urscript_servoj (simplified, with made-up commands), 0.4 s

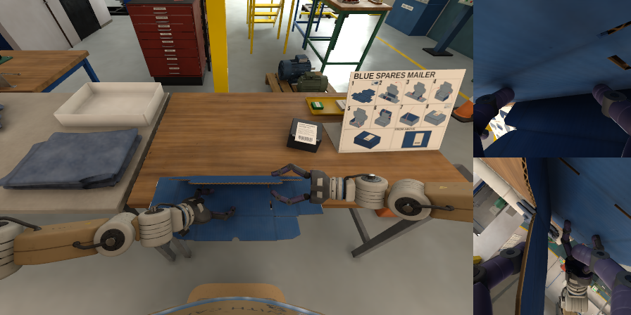R joints 71 51 -119 100 15 16 -71, 413 -119 85, 32 89 -33, -76 3 -64, 39, tips 0 -28 146, 0 28 146. L joints 40 36 -88 112 4 -43 -35, 394 50 16, 59 -54 -60, 67 74 -1, 79, tips 0 49 145, 0 -46 146. Torso joints 520. Base. Head 0 49. Camera 95 -1 566, 66 0 -75, 0 -100 0
right: servoj([1.2378, 0.8973, -2.0754, 1.7430, 0.2612, 0.2867, -1.2380])
right: rq_move(177)
right: set_thumb([0.000, -0.028, 0.146])
right: set_index([0.000, 0.028, 0.146])
left: servoj([0.7016, 0.6354, -1.5362, 1.9603, 0.0717, -0.7498, -0.6043])
left: rq_move(95)
left: set_thumb([0.000, 0.049, 0.145])
left: set_index([0.000, -0.046, 0.146])
set_torso([0.520])
set_base([0.000, 0.000, 0.0000])
set_head([0.0006, 0.8505])

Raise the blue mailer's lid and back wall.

right: servoj([1.3008, 0.8668, -1.9879, 1.6784, 0.1202, 0.3311, -0.8722])
right: set_thumb([0.000, -0.027, 0.145])
right: set_index([0.000, 0.028, 0.147])
left: servoj([0.6982, 0.6249, -1.5436, 1.9360, 0.0644, -0.7510, -0.6091])
left: rq_move(99)
left: set_thumb([0.000, 0.046, 0.146])
left: set_index([0.000, -0.046, 0.147])
